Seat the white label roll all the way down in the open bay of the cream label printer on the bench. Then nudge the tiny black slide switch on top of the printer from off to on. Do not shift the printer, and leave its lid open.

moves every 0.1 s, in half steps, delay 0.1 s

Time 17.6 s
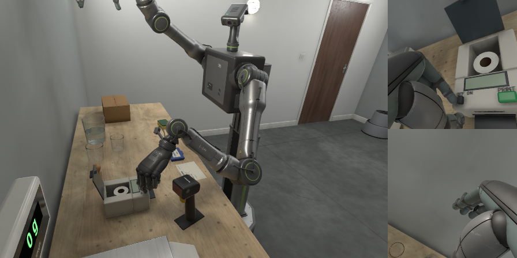C525 R405490503500600500406500465114t518487647i525624648m505625649r485625645l467623622e454498565 L466641417500600500567500574007t518462648i518426649m507448588r488452579l475453571e558631435

L495496518
hold
L499498509
hold
Li500502500
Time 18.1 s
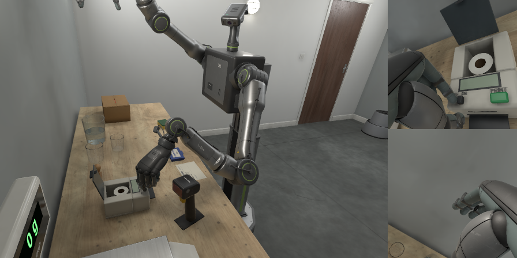C525 R405490503500600500406500465114t518487647i525624648m505625649r485625645l467623622e454498565 L465641420500600500567500574007t518462648i518426649m507448588r488452579l475453571e556632437

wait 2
L503482499t500504500i500498499
L505466496t500507500i500494499
L512442496498500503500t500510500i500489499
L517424499494500506500t500510500i500488500
L528410509489500510500t500510500i499490500
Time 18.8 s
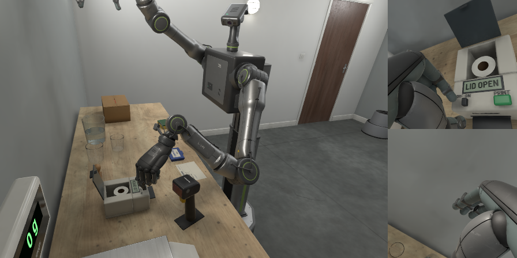C525 R405490503500600500406500465114t518487647i525624648m505625649r485625645l467623622e454498565 L465637419499600500567501574017t518469648i518420649m507448588r488452579l475453571e556629434

L531406518485500512500t500506500
L530418520487500513500
L522438517489500510500
L515464510
L506482506
